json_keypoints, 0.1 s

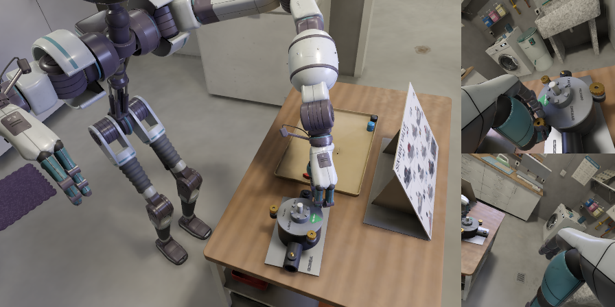R 496 -455 1293, 0 0 -100, 100 0 0, 119, tips 21 -14 152, 30 130 154, 6 130 155. L 812 57 920, 0 0 -100, -75 66 0, 14, tips 26 -40 153, 34 -76 154, 8 -72 154. Base. Camera 1124 -569 1795, -52 49 -69, 76 64 -12
{"right": {"points": [496.0, -454.6, 1413.4, 426.6, -454.6, 1293.4, 565.6, -454.6, 1293.5], "thumb": [21.3, -13.6, 151.9], "index": [29.9, 129.6, 153.6], "middle": [5.8, 130.3, 154.5]}, "left": {"points": [812.7, 56.8, 1039.7, 799.5, 68.0, 919.8, 824.9, 45.5, 919.7], "thumb": [25.9, -39.6, 153.1], "index": [33.8, -75.7, 154.3], "middle": [8.4, -72.2, 153.9]}, "base": [0.0, 0.0, 0.000]}

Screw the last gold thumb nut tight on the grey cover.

{"right": {"points": [495.7, -454.9, 1413.1, 426.3, -454.8, 1293.1, 565.3, -454.9, 1293.2]}, "left": {"points": [811.8, 54.8, 1040.6, 803.8, 61.7, 920.6, 818.4, 47.7, 920.6], "thumb": [20.8, -66.8, 143.0], "index": [31.4, -61.8, 149.4], "middle": [8.1, -60.4, 148.2]}, "base": [0.0, 0.1, 0.000]}
